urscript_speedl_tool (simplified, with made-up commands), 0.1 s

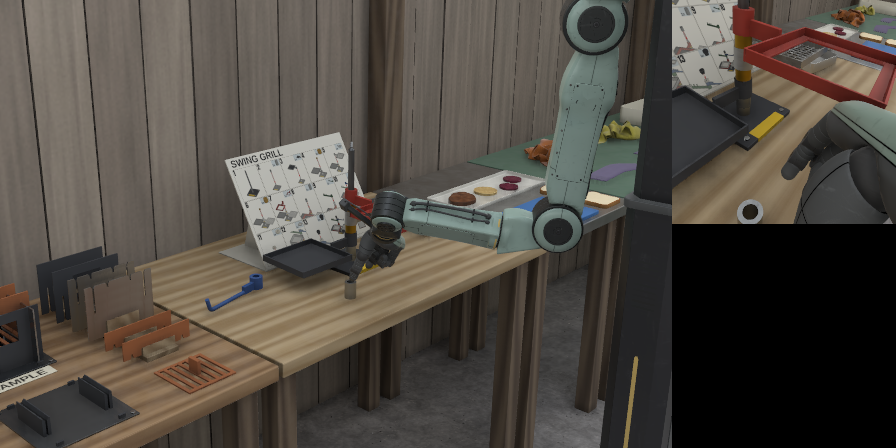R 64 807 1995, -40 89 22, 48 0 88, 38, tips 19 16 149, 20 95 150, 8 52 89, -13 49 80. Base. Camera 887, 0 33 94, 100 0 0

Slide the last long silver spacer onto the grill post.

speedl(in_tool([0.004, -0.003, 0.025, 0.00, 0.00, 0.00]), a=5)
rq_move(185)
set_thumb([-0.001, 0.031, 0.000])
set_index([0.000, -0.026, 0.000])
set_middle([0.000, 0.000, 0.000])
set_ring([0.000, 0.000, 0.000])
set_base([0.000, 0.000, 0.00])
